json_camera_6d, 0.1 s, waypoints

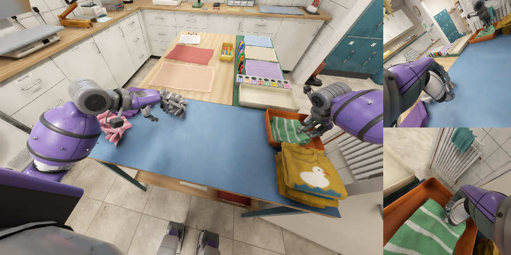R 501 17 579, -19 58 79, 98 14 13, 6, tips 15 35 124, 21 56 127, 4 57 125, -13 58 122. L -117 -49 484, 19 44 88, -71 68 -19, 34, tips 15 -22 125, 21 -71 125, 4 -71 125, -13 -72 122. Base. Camera 501, 0 -60 -80
{"right": {"position": [0.501, 0.017, 0.579], "rotation": [0.036, -0.803, 0.595, 0.981, 0.141, 0.130], "gripper": 0.006, "thumb": [0.015, 0.035, 0.124], "index": [0.021, 0.056, 0.127], "middle": [0.004, 0.057, 0.125], "ring": [-0.013, 0.058, 0.122]}, "left": {"position": [-0.117, -0.049, 0.484], "rotation": [0.680, 0.588, -0.438, -0.708, 0.680, -0.187], "gripper": 0.034, "thumb": [0.015, -0.022, 0.125], "index": [0.021, -0.071, 0.125], "middle": [0.004, -0.071, 0.125], "ring": [-0.013, -0.072, 0.122]}, "base": [0.000, 0.000, 0.000]}

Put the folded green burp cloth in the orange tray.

{"right": {"position": [0.502, 0.017, 0.578], "rotation": [0.037, -0.805, 0.592, 0.993, 0.097, 0.070], "gripper": 0.025, "thumb": [0.016, 0.027, 0.124], "index": [0.021, 0.065, 0.125], "middle": [0.004, 0.068, 0.125], "ring": [-0.013, 0.066, 0.122]}, "left": {"position": [-0.117, -0.049, 0.484], "rotation": [0.680, 0.588, -0.438, -0.708, 0.680, -0.187], "gripper": 0.033, "thumb": [0.015, -0.023, 0.124], "index": [0.021, -0.070, 0.125], "middle": [0.004, -0.071, 0.125], "ring": [-0.013, -0.072, 0.122]}, "base": [0.000, 0.000, 0.000]}
